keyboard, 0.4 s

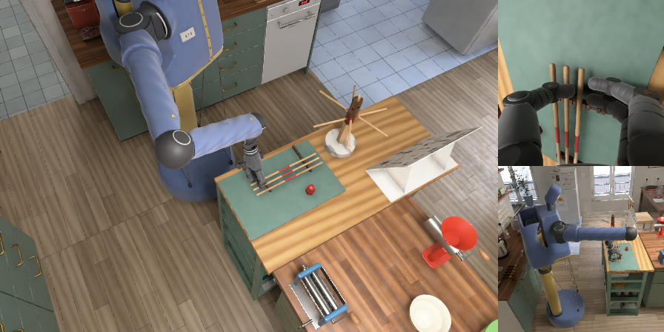R 78 1505 795, 18 93 -32, -45 37 81, 19, tips 0 -21 158, 15 20 160, -15 20 160. Base. Camera 2419, 2 86 50, 100 -3 0

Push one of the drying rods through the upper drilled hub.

> x12 thumb 0 6 1 index 0 -8 0 middle 0 -8 0
